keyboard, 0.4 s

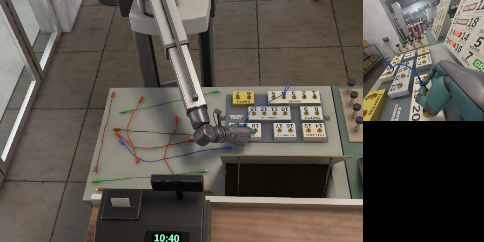R 124 1440 1167, 27 58 77, 92 8 -39, 0, tips 19 37 104, 19 58 103, 7 33 70, -8 29 64, -17 31 56. Base. Camera 1484, -7 76 64, 100 9 0

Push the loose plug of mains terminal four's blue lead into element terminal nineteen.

> f7 w2 thumb 2 13 -13 index 3 -11 -11 middle 0 0 1 little 0 0 1
